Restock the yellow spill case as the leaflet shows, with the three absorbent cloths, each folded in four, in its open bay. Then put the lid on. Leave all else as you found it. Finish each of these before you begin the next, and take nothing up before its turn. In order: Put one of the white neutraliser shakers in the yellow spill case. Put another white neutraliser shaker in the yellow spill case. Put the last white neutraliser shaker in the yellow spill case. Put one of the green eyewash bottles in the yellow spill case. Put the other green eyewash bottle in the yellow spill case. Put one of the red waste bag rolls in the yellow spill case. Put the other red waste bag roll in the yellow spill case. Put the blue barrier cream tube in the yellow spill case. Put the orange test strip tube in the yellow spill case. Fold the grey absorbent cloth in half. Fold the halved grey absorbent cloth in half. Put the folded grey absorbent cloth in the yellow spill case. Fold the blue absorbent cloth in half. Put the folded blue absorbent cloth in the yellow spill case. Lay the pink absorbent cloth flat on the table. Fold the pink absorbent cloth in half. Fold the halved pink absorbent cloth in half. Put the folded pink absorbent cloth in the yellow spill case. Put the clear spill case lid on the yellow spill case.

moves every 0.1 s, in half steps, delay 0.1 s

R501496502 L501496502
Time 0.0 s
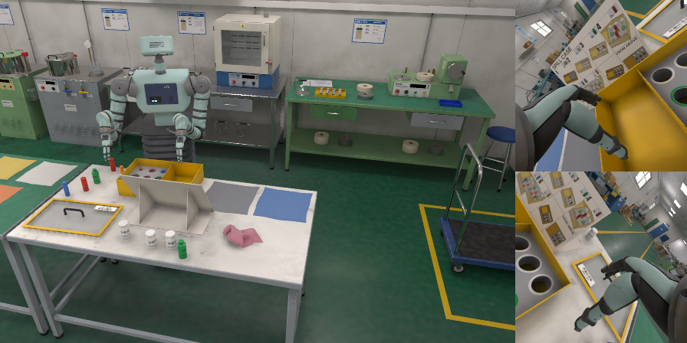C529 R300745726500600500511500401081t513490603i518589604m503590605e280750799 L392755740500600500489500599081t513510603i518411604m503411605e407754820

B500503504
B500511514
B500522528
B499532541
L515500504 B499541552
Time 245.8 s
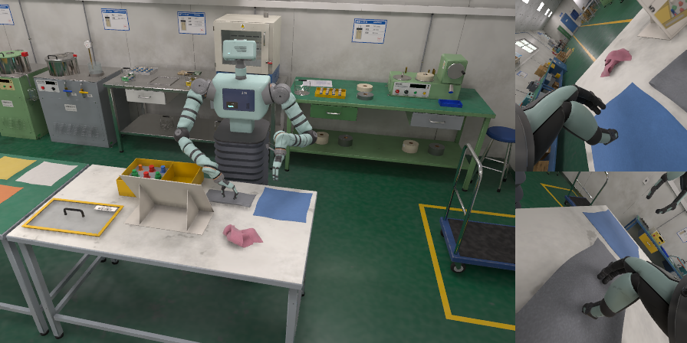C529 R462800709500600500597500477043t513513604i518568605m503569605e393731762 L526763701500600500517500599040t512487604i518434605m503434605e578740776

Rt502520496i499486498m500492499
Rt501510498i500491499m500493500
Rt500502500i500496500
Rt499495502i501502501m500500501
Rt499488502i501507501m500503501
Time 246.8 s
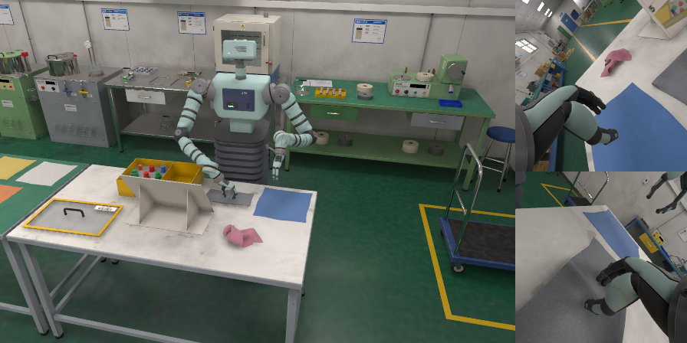C529 R462800709500600500597500477040t512513604i518565605m504566605e393731762 L526763701500600500517500599040t512487604i518434605m503434605e578740776

Rt500500501i500502500
Rt501510499i500496500m500498500
Rt501521496i500488498m500494499
Rt503532491i500481496m500490498
Rt503533488i499479494m500488497
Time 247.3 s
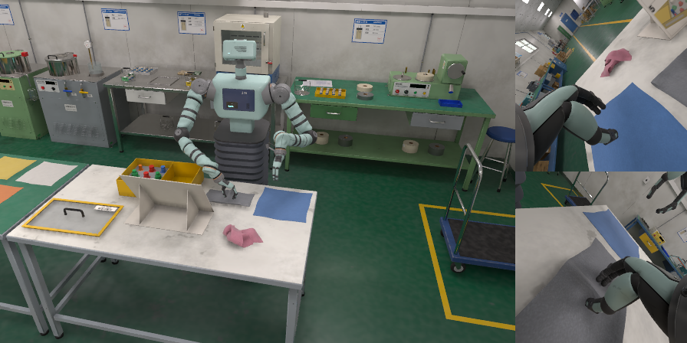C529 R462800709500600500597500477018t513528602i518557604m504561604e393731762 L526763701500600500517500599040t512487604i518434605m503434605e578740776

Rt502519493i499487496
Rt500504500i500494499m500496500
R499502503t500498502i500497500m500499501
Rt500496503i500498501
R499504503t500495502i500500501m500500501
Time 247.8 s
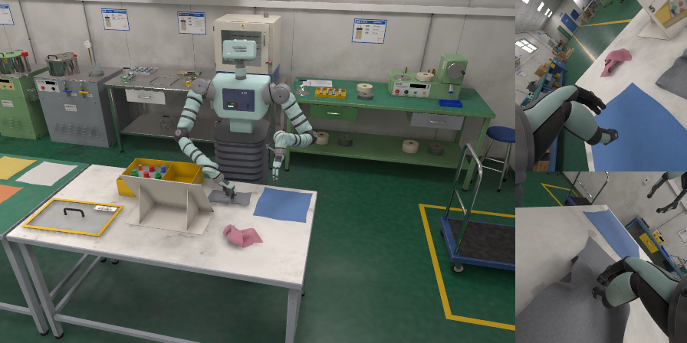C529 R462800709500600500597500477005t514535601i517551603m504554603e393731762 L526763701500600500517500599040t512487604i518434605m503434605e578740776

Rt500495502
Rt499494502i500503501m500502501
Rt499489502i501507501m500505501
Rt499487502i501509502m500506502
Rt499486502i501510502m500506502
Rt500487502i500509502m500505502
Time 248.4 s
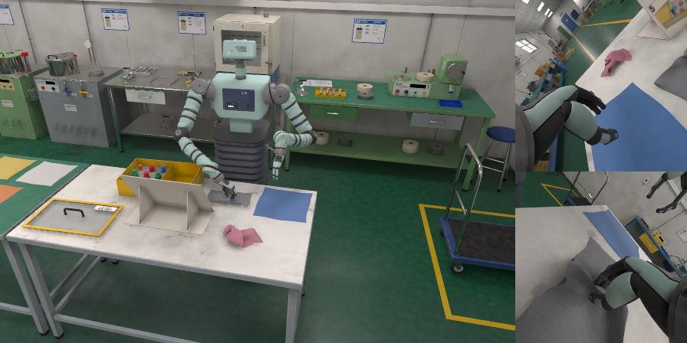C529 R462800709500600500597500477019t513524603i518555604m504557604e393731762 L525763701500600500517500599040t512487604i518434605m503434605e578740776

R499504503t500489501i500508501m500505501
Ri500507501
Rt500496501i500504501m499502501
Rt500503500i500501500m499500500
Rt501516497i500492498m500495499
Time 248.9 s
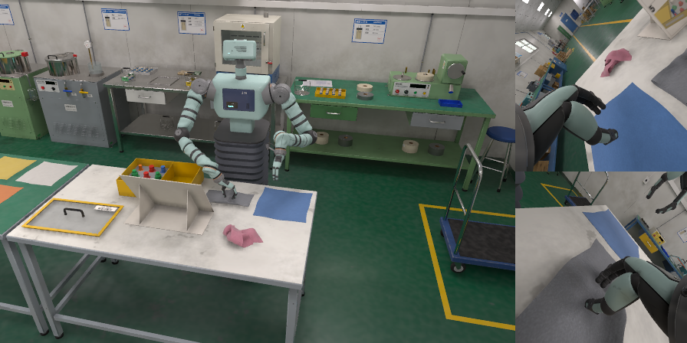C529 R462800709500600500597500477032t512516605i517560605m503561605e393731762 L525763701500600500517500599040t512487604i518434605m503434605e578740776

R497504504t503528491i500484495m500491497
Rt504535485i500478492m501488496
R499502503t504528487i499481493m500490497
Rt502515494i499488496
R500502504t502508498i499492498m500497500
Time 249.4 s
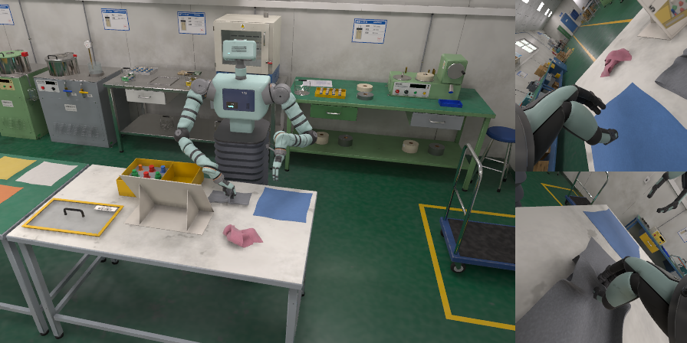C529 R462801709500600500597500477000t512538599i517550603m503552603e393731762 L525763701500600500517500599040t512487604i518434605m503434605e578740776

Rt502503500i501494499
R499504503t502500501i500496500m500498501
Rt501499501i500497500
Rt501497502i500500501m500500501
Rt501492502i500504501m500503501
Rt501490503i501506502m500504502
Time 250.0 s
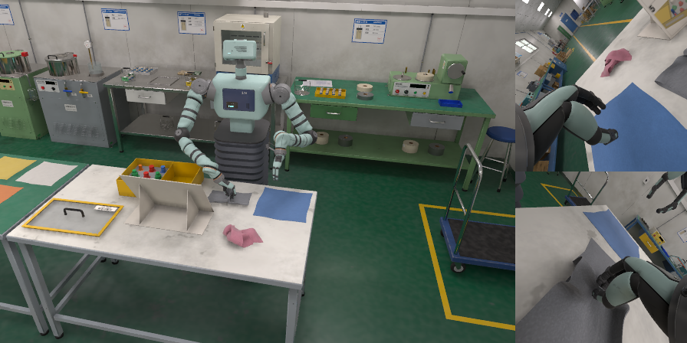C529 R462800709500600500597500477002t512534602i517548604m504550604e393731762 L526763701500600500517500599040t512487604i518434605m503434605e578740776

Rt501490502i501507502m500505502
Rt501490502i501508502
Ri500506502m500502502
hold
Rt500499501i500501501m500499501
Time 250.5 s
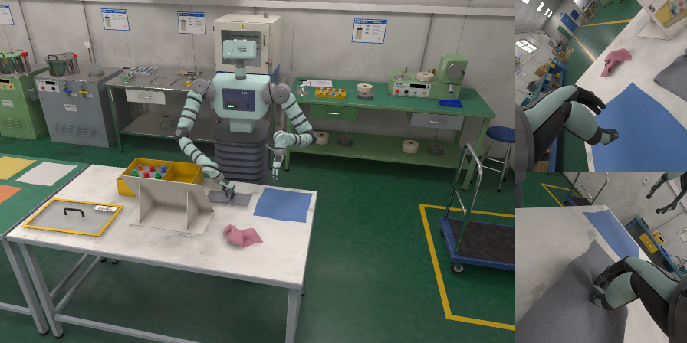C529 R462800709500600500597500477015t513525604i517552605m504553605e393731762 L525763701500600500517500599040t512487604i518434605m503434605e578740776

R497506504t500507498i500497499m500499499
Rt502521493i500489496m500494498
Rt504531486i499481492m500490496
R499502503t504529485i499482491m500490496
R499502503t504527484i500482491m500491496
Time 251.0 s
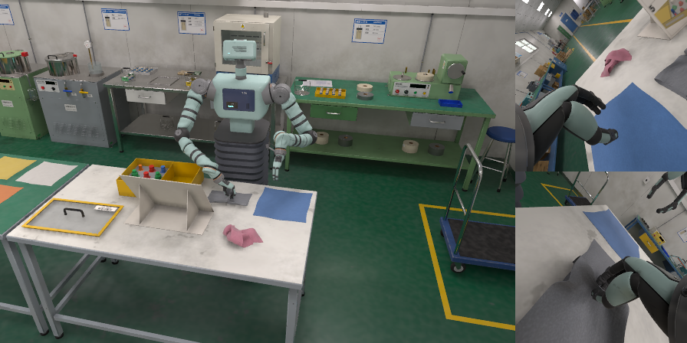C529 R462800709500600500597500477000t512535602i516547603m503548603e393731762 L526763701500600500517500599040t512487604i518434605m503434605e578740776

Rt505528483i501480490
R499504503t505528483m501490496
Rt505529482i500479489
Rm501489495
Ri499478489
hold
R498504505
Rt504530482
hold
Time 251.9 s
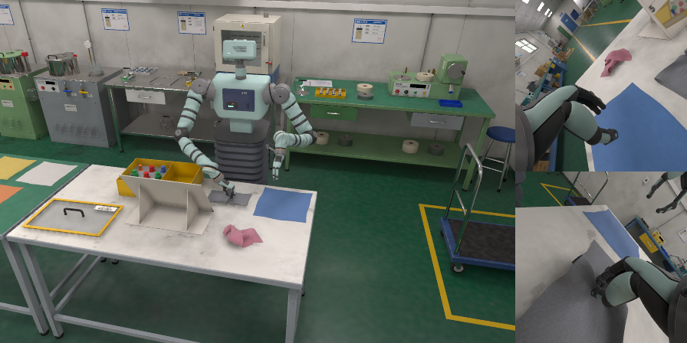C529 R462800709500600500597500477000t514535602i518547604m505548604e393731762 L526763701500600500517500599040t512487604i518434605m503434605e578740776

hold
R499494503i498478488m499489494
R500488504
R499478503t504531481i498477488m500488494
R499466503m502489495
R499456503
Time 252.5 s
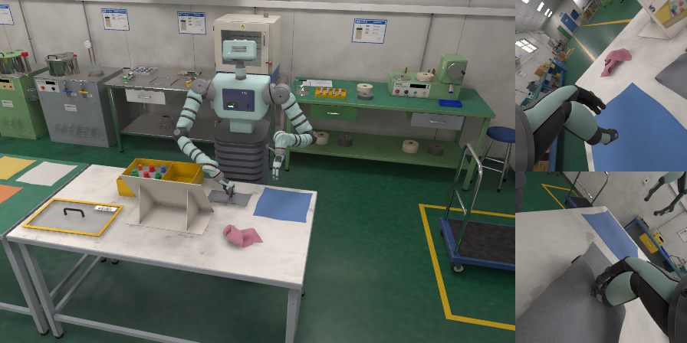C529 R462796709500600500597500478000t514535602i518547605m503547604e391730762 L526763701500600500517500599040t512487604i518434605m503434605e578740776

R499452503
R499452503m500489494
R501452502i498476487
R499452503
R499452503
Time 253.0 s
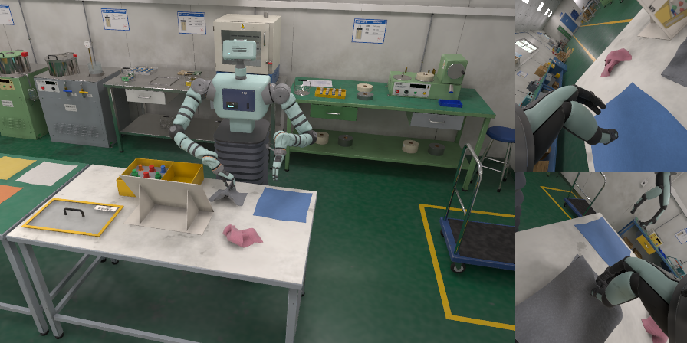C529 R462783709500600500597500477000t514535603i518547605m505547604e386724759 L525763701500600500517500599040t512487604i518434605m503434605e578740776

R499452503
R500450504
R500452504
R500452504
R500452504
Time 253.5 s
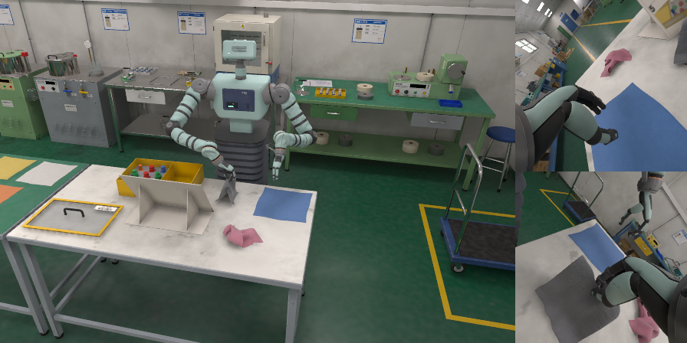C529 R462770709500600500597500478000t514535603i518547605m505547604e382718757 L525763701500600500517500599040t512487604i518434605m503434605e578740776

R500452504
R500456504
R500462504
R500470504
R499478503
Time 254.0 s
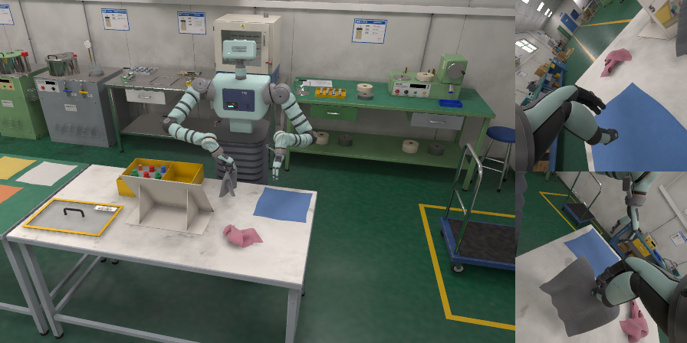C529 R462760710500600500597500478000t514535603i518547605m505547604e379712755 L525763701500600500517500599040t512487604i518434605m503434605e578740776

hold
hold
hold
hold
hold
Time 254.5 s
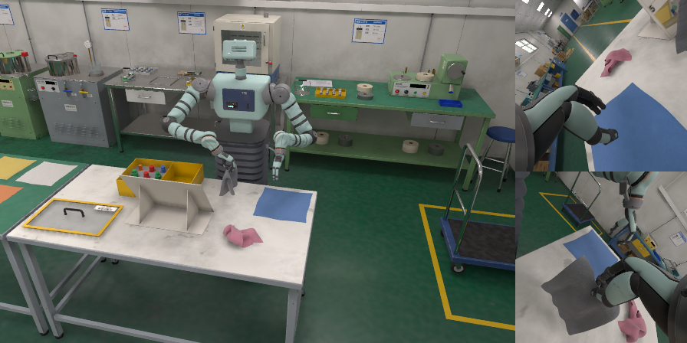C529 R462759710500600500597500478000t514535603i518547605m505547604e379712754 L525763701500600500517500599040t512487604i518434605m503434605e578740776

hold
hold
hold
hold
hold
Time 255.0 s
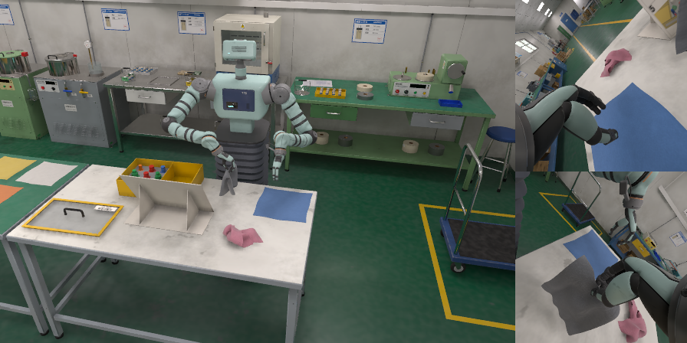C529 R462759710500600500597500478000t514535603i518547605m505547604e379712754 L525763701500600500517500599040t512487604i518434605m503434605e578740776

hold
hold
hold
hold
hold
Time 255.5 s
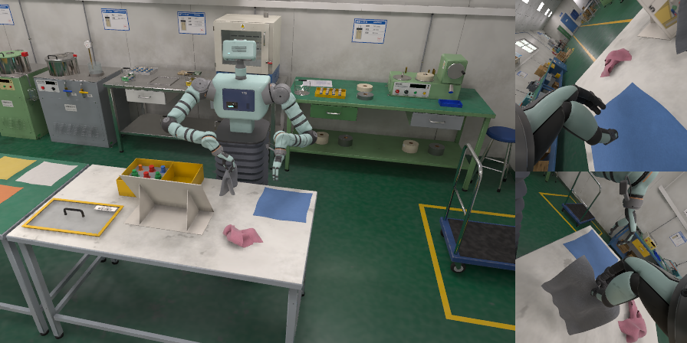C529 R462759710500600500597500478000t514535603i518547605m505547604e379712754 L525763701500600500517500599040t512487604i518434605m503434605e578740776

hold
hold
hold
hold
hold
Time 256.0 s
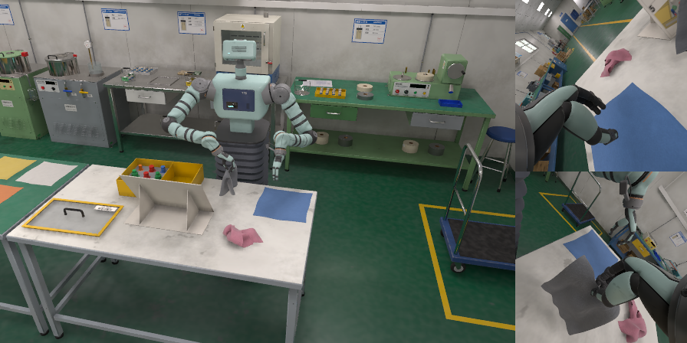C529 R462759710500600500597500478000t514535603i518547605m505547604e379712754 L525763701500600500517500599040t512487604i518434605m503434605e578740776

hold
hold
hold
hold
hold
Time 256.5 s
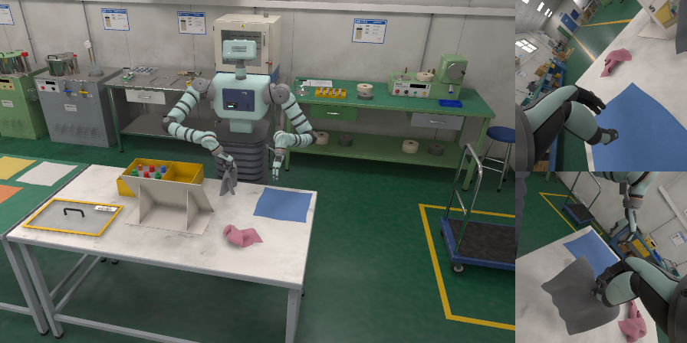C529 R462759710500600500597500478000t514535603i518547605m505547604e379712754 L525763701500600500517500599040t512487604i518434605m503434605e578740776

hold
hold
hold
hold
R494486505
R486476509
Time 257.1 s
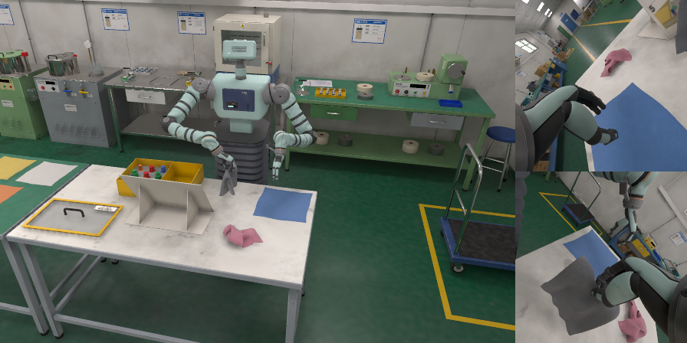C529 R462759710500600500597500478000t514535603i518547605m505547604e378711754 L525763701500600500517500599040t512487604i518434605m503434605e578740776

R478464510
R470456512
R468452516
R465454515
R465466515500506500500
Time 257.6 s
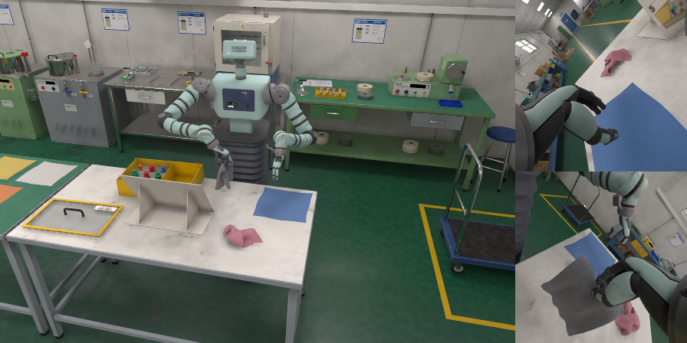C529 R455748713500600500597500477000t514535603i518547605m505547604e370704757 L525763701500600500517500599040t512487604i518434605m503434605e578740776

R467478514500514500500
R468484513500520500500
R471488514502524499500
R472488511500524500500
R472490511500524500500
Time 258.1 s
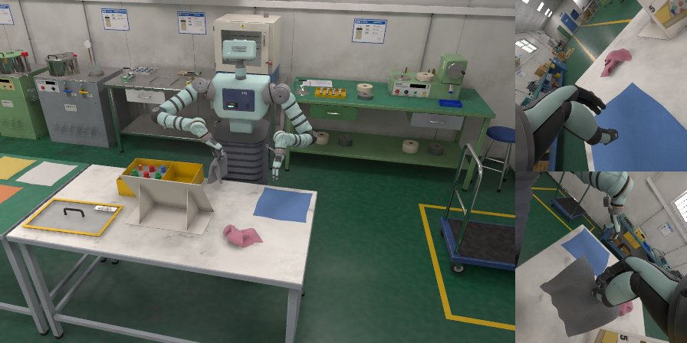C529 R446743716500600500592500461000t514535603i518547605m505547604e362700764 L525763701500600500517500599040t512487604i518434605m503434605e578740776

R472490511500524500500
R474490510500524500500
R475492512500524500500
R475492512500524500500
R474492510500526500500
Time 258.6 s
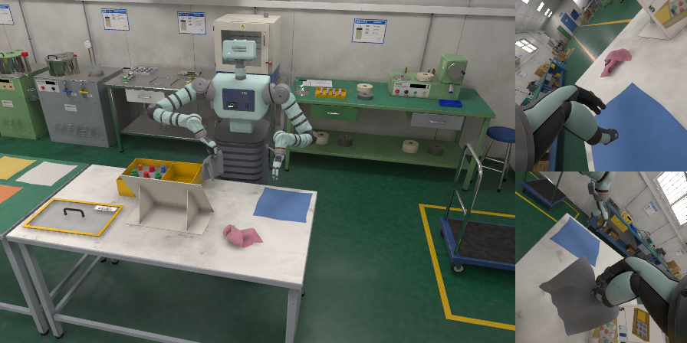C529 R438741719500600500581500441000t514535603i518547605m505547604e356698770 L525763701500600500517500599040t512487604i518434605m503434605e578740776

R474494510500526500500
R474496510500524500500
R472496511500524500500
R470496512500524500500
R471496514500524500500
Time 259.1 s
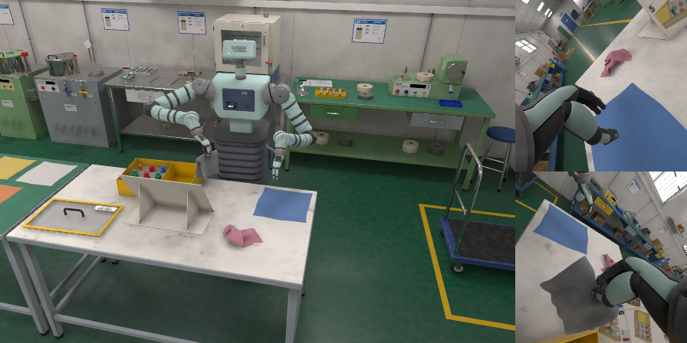C529 R430740721500600500564499423000t514535602i518547605m505547604e351696777 L525763701500600500517500599040t512487604i518434605m503434605e578740776

R470496512500524500500
R468498511500524500500
R466498512500524500500
R467498514501524502500
R466498512501524502500
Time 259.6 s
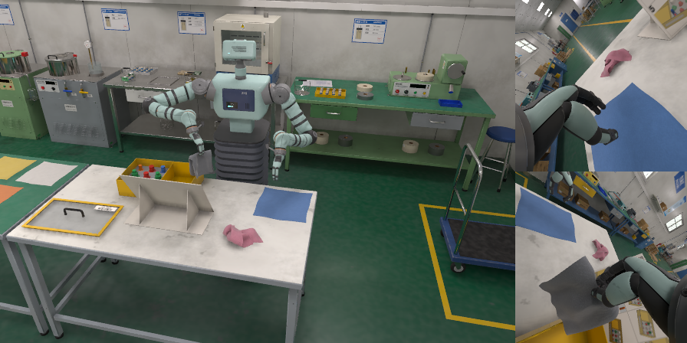C529 R421740724500600499544499410000t514535602i518547605m505547604e347693785 L525763701500600500517500599040t512487604i518434605m503434605e578740776

R464498513500524500500
R463498511500526500500
R464500513500526500500
R462498514500524500500
R462498514500524500500
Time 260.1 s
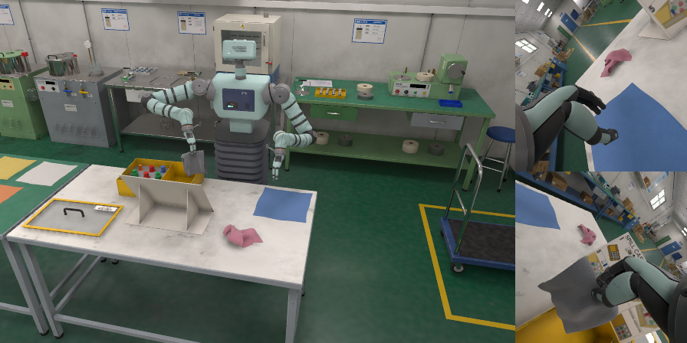C529 R411741727501600500522500402000t513535602i518547605m505547604e344690793 L525763701500600500517500599040t512487604i518434605m503434605e578740776

R463500516501524502500
R463500516501524502500
R463500516500524500500
R463504520500524500500
R461518530500522500500
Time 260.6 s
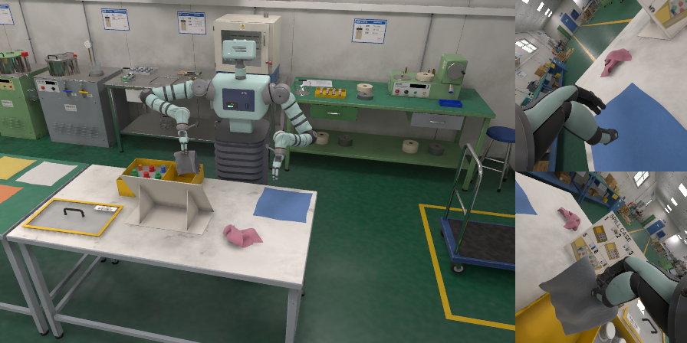C529 R400742730501600500498500400000t513535602i518547605m505547604e342685800 L525763701500600500517500599040t512487604i518434605m503434605e578740776

R460532537500518500500
R470542539501516502500
R484548536501512502500
R498548532500506500500
R505548529
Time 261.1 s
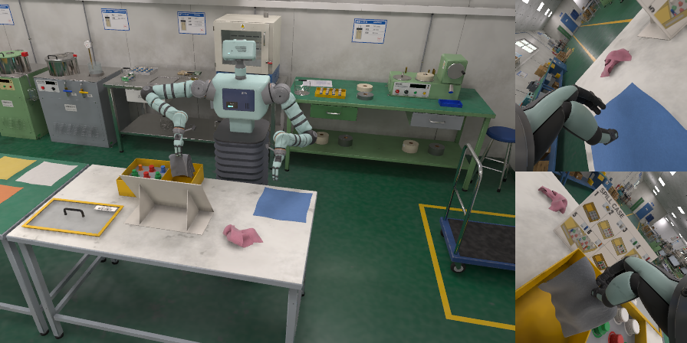C529 R392753739500600500484500401000t513535602i518547605m505547604e341687809 L525763701500600500517500599040t512487604i518434605m503434605e578740776

R507548528
R506542526
R505532520
R502522514
R502508508500502500500
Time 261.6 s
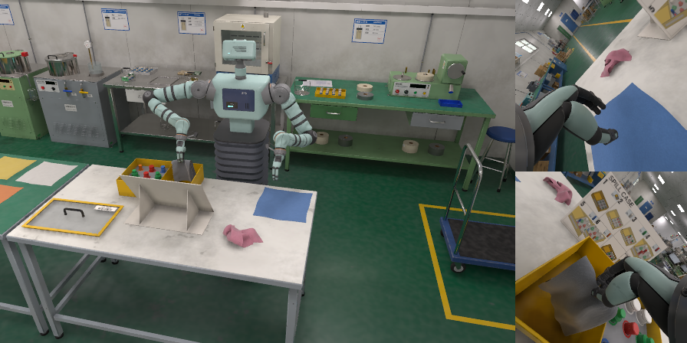C529 R393765746501600500483500401000t513535602i518547605m505547604e342695812 L525763701500600500517500599040t512487604i518434605m503434605e578740776

hold
hold
hold
hold
R502498499
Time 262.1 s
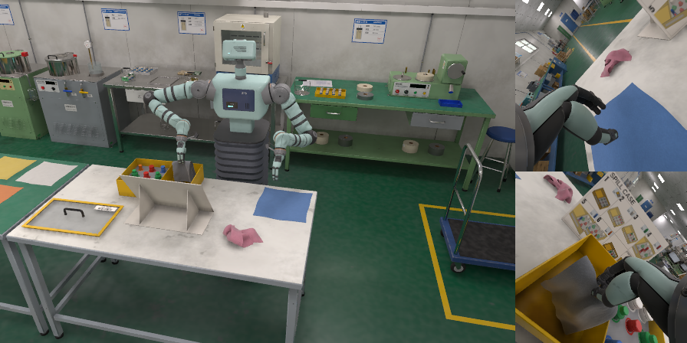C529 R393766746501600500483500402000t513535602i518547605m505547604e342695813 L525763701500600500517500599040t512487604i518434605m503434605e578740776

hold
R503496501
hold
hold
hold
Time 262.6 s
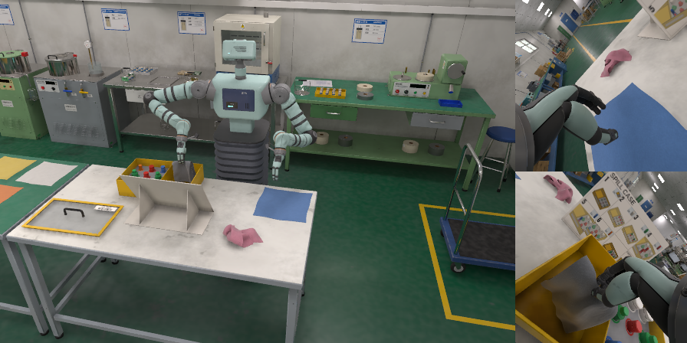C529 R394766746501600500483500402000t513535602i518547605m505547604e342695812 L525763701500600500517500599040t512487604i518434605m503434605e578740776

hold
hold
hold
hold
hold
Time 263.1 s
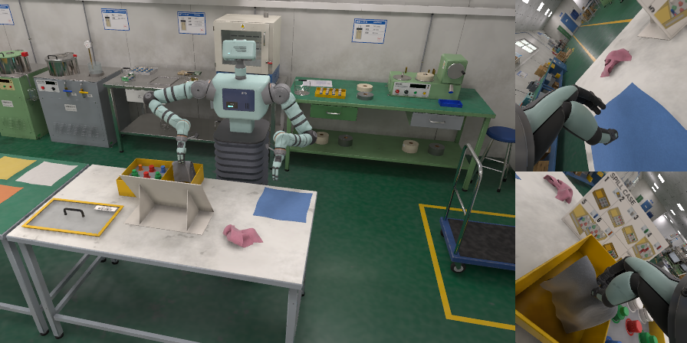C529 R394766746501600500483500402000t513535602i518547605m505547604e342695812 L525763701500600500517500599040t512487604i518434605m503434605e578740776

hold
hold
hold
R500502500
R499508498
R499514494
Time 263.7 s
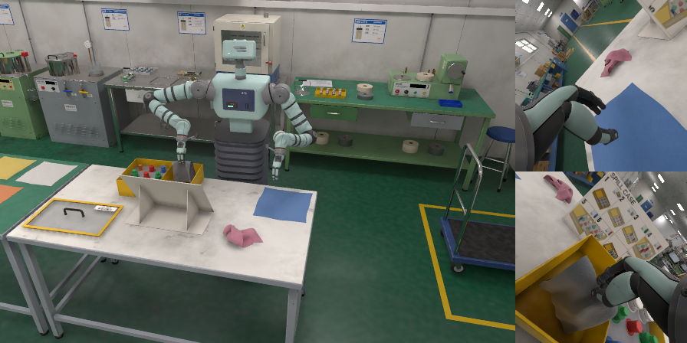C529 R394766746501600500483500402000t513535602i518547605m505547604e343696812 L525763701500600500517500599040t512487604i518434605m503434605e578740776

R498520492
R497520488
R497520484
R496518478
R496514473
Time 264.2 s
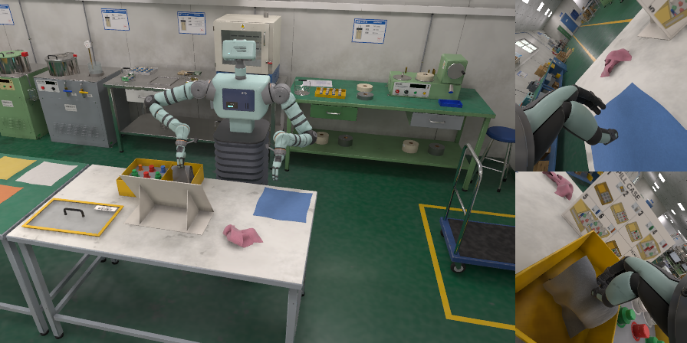C529 R393773742501600500483500402000t513535602i518547605m505547604e344702810 L525763701500600500517500599040t512487604i518434605m503434605e578740776

R497512470
R497514470
R496516473
R495518476
R497520479
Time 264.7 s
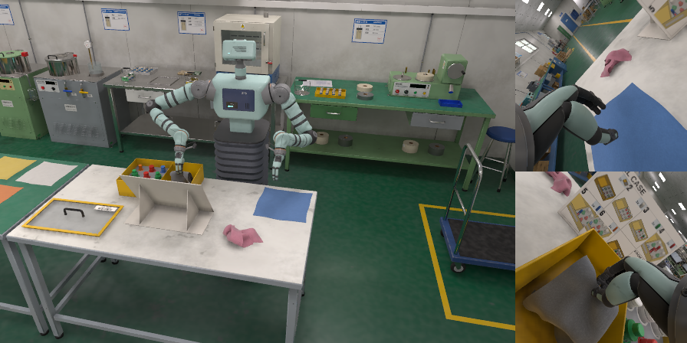C529 R391778734501600500483500402000t513535602i518547605m505547604e346707805 L525763701500600500517500599040t512487604i518434605m503434605e578740776

R497520479
R497520479
R497522479
R497522479
R497520479
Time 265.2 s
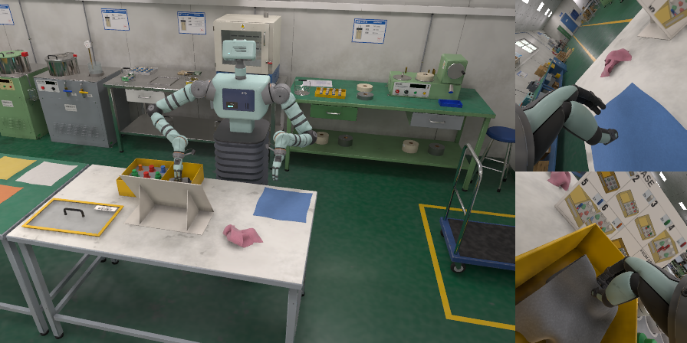C529 R390785727501600500483501402000t513535602i518547605m505547604e349712802 L525763701500600500517500599040t512487604i518434605m503434605e578740776

R496520478
R496522478e510512480
R497522479
R497518479
R496516482
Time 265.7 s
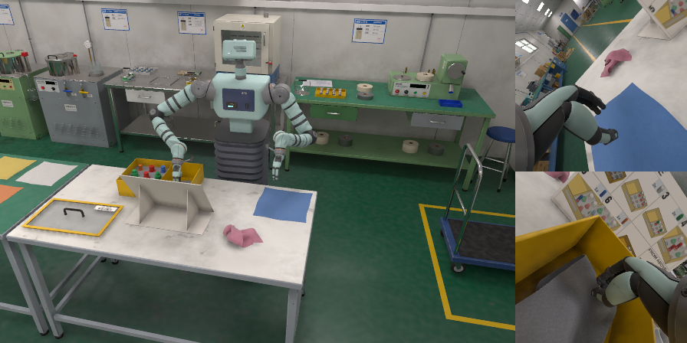C529 R389792721501600500483500402000t513535602i518547605m505547604e352716797 L525763701500600500517500599040t512487604i518434605m503434605e578740776

R498514483
R498510487
R499506494
R499502498
hold
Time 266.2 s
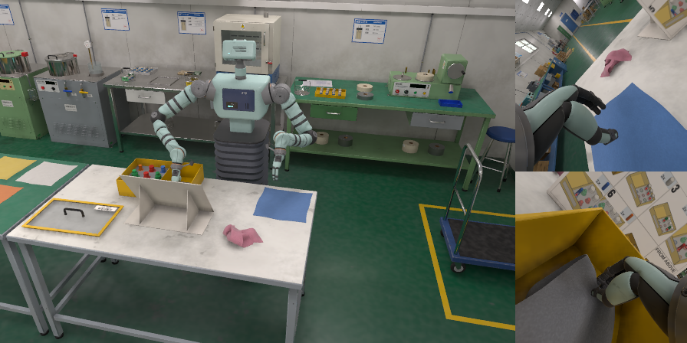C529 R389795717501600500483500402000t513535602i518547605m505547604e354718794 L525763701500600500517500599040t512487604i518434605m503434605e578740776

hold
R499496494
R498494487t503523488i498483492m499492496
R499490489t500503498i499498498m499503499
R499484494t499494502i499503501m499504501
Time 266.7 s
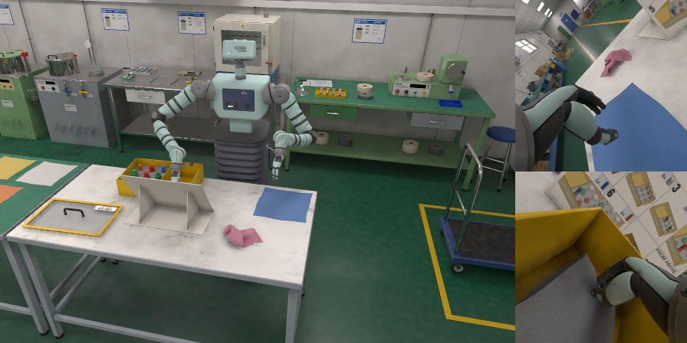C529 R388795715501600500483500402000t514535603i520547605m504547604e354718793 L525763701500600500517500599040t512487604i518434605m503434605e578740776

R499480498t499486502i499510501m499510501
R500478500t499482502i498513500m499512501
R500478500t500486501i499510500m500508501
R501480502t500495500i499504500
R501480502
